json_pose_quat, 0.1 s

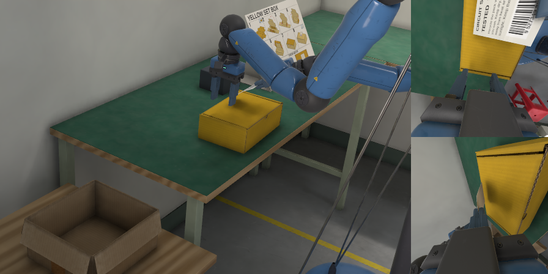R 470 -26 167, 84 24 -48, -50 1 -87, 0. L 526 104 147, 3 0 -100, -100 0 -3, 52. Base. Camera -252 1582 870, 43 -78 -46, -85 -52 8
{"right": {"position": [0.470, -0.026, 0.167], "rotation": [0.426, -0.648, 0.567, -0.278], "gripper": 0.000}, "left": {"position": [0.526, 0.104, 0.147], "rotation": [0.013, -0.707, 0.707, -0.012], "gripper": 0.052}, "base": [0.000, 0.000, 0.000]}

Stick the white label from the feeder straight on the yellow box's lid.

{"right": {"position": [0.469, -0.027, 0.155], "rotation": [0.426, -0.647, 0.568, -0.279], "gripper": 0.001}}
